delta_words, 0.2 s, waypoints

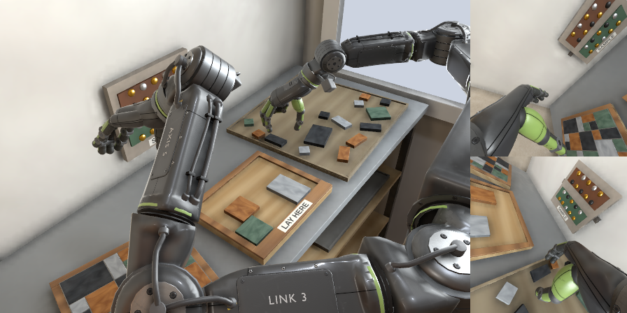R 96 633 913, -5 100 -1, -100 -5 0, 59, tips 15 9 125, 24 83 125, 7 84 126, -10 40 66, -21 39 59. L -186 425 530, -29 94 -15, 79 15 -59, 96, tips 15 12 123, 21 -106 124, 4 -106 125, -13 -107 122, -28 -104 102. Base. Camera 701, -3 63 78, 100 5 0

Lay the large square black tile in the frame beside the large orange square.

R right 14 away 54 cw 7 open 1t500500500i500500500m500501500r500500500l500500500 L right 0 B500500500
